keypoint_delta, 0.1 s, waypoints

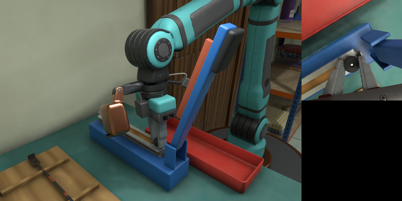R 18 340 480, 10 99 -9, 49 -13 -86, 25. Camera 442, 0 43 90, 100 0 0

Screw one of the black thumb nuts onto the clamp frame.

R499499500529498499476503503
